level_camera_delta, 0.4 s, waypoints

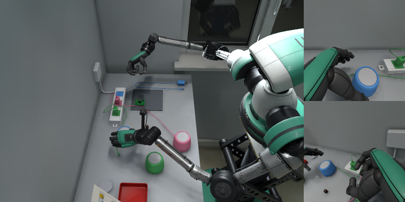R -86 910 1091, 10 64 -76, -99 -1 -14, 10, tips 18 29 106, 18 65 108, 7 43 74, -10 40 66, -21 39 59. L -138 1005 785, -11 76 64, 99 0 17, 96, tips 15 12 123, 21 -106 124, 4 -106 125, -12 -107 122, -28 -103 103. Base. Camera 1962, -1 71 71, 100 1 0

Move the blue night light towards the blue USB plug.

R500500500500500500501t500500500i500500500m500500500r500500500l500500500 L491571533500500500500i501499500m500500500r500500500l500498500 B500500500
